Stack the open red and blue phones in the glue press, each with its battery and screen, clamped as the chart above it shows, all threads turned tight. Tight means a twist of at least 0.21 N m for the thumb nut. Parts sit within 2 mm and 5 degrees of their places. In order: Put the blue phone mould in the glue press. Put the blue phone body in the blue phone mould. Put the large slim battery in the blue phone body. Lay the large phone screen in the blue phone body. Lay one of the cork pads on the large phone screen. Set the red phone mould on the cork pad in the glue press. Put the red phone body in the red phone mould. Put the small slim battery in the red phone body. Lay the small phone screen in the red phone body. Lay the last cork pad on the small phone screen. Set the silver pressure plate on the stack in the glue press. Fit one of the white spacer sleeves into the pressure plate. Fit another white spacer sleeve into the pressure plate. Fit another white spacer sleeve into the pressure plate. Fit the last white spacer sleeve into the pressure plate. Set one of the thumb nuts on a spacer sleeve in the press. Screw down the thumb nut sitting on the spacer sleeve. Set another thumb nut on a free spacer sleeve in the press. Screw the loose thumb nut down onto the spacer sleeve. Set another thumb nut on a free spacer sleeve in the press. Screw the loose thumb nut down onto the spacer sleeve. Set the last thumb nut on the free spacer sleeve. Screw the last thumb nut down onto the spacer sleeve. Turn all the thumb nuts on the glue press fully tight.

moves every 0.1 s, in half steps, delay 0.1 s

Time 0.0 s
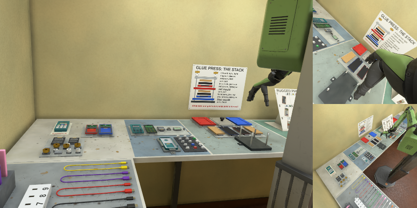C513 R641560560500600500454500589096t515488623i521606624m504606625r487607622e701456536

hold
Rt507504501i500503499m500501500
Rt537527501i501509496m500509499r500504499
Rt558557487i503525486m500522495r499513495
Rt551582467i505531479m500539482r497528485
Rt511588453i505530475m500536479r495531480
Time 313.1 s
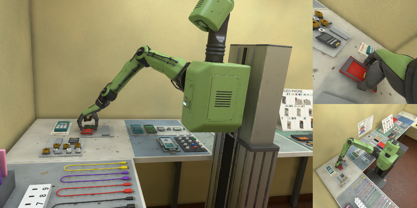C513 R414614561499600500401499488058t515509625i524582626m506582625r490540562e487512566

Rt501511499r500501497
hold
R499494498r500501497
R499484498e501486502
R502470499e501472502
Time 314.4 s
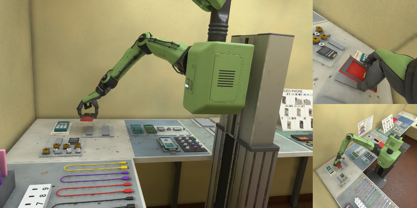C513 R414594561497600499401497488058t516509624i524582626m506582625r490542556e488492567

R504450500e501456502
R504450500e500456500
R502448499e500454500
R504448498e500454500
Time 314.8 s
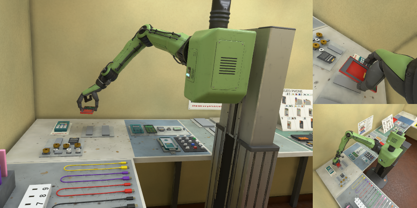C513 R414584561498600499401497488058t516509624i524582626m506582625r490542556e488482567

R504450498e500454500
R504450498e500456500
R502450499e499454498
R502452499e497456499
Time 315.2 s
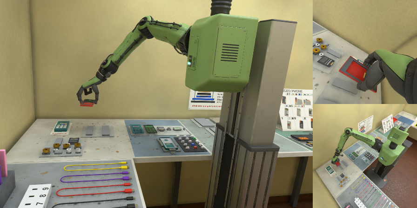C513 R414574561497600499401497488058t516509624i524582626m506582625r490542556e488472567

R504460500e494456496
R504470498e494464496
R502484499e497480497
hold
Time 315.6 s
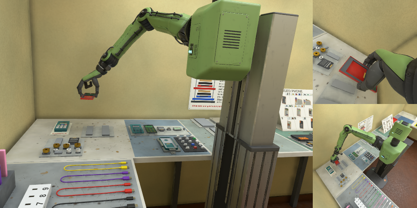C513 R414566561498600500401498488058t516509624i524582626m506582625r490542556e487464567

hold
hold
hold
hold
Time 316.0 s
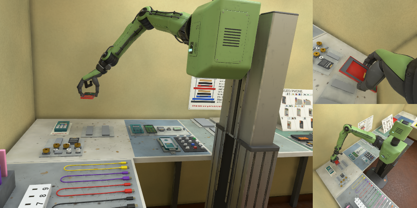C513 R414567561499600500401499488058t516509624i524582626m506582625r490542556e487464567

B499500500
B495500499
B487500497
B479500495
B472500493
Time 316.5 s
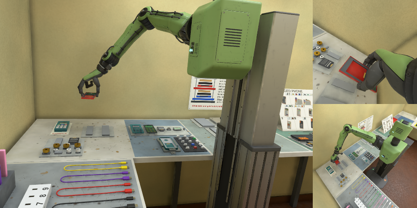C513 R418567562499600500401499489058t516509624i524582626m506582625r490542556e493464568

B465500492
B458500491
B453501489
B448501488
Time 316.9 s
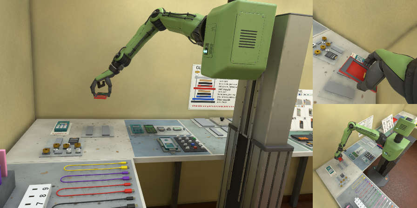C513 R436567569499600500400499491058t516509624i524582626m506582625r490542556e512464573

B442501488
B437501488
B434501486
B431501486
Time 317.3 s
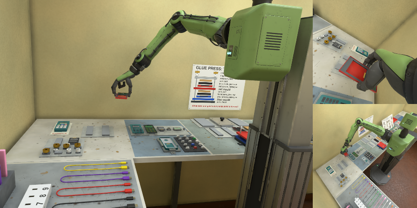C513 R465567579499600500400499495058t516509624i524582626m506582625r490542556e543464580

B429501485
B427501484
B426501485
B426501485
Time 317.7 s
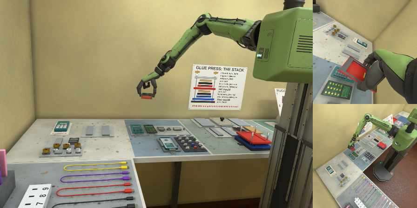C513 R500567588499600500400499500058t516509624i524582626m506582625r490542556e578464586

B427501484
Rt499511499i499495499r500501500 B428501484
B431501485
B434501486
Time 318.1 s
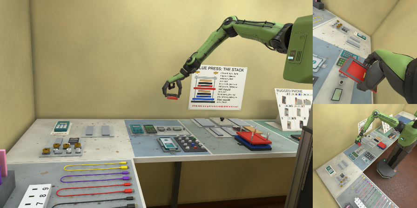C513 R537566597499600500400498504058t515509624i523582626m506582625r490543556e614464591

B438501487
B442501488
B447501489
B453501491
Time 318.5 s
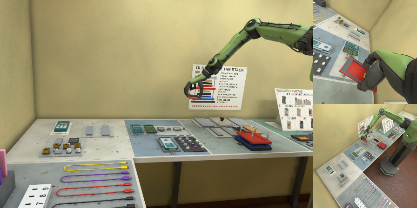C513 R568566603498600500400498508058t514509624i523582625m506582625r490543556e644464594

R497500499 B459500492
Rt501511500i500496500 B465500493
B472500494
B479500495
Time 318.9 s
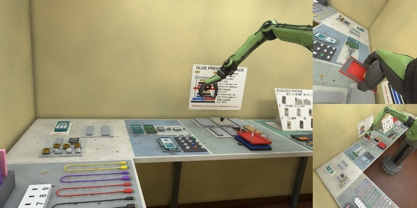C513 R588566605498600500401498511058t515509624i523582625m506582625r490543556e662464595

B486500497
hold
hold
hold
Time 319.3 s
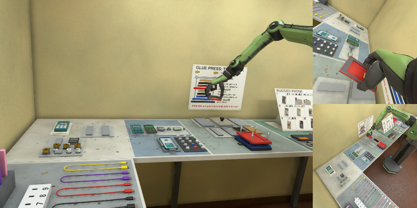C513 R594566606498600500401498511058t515509625i523582625m506582625r490543556e666464595

hold
hold
hold
hold
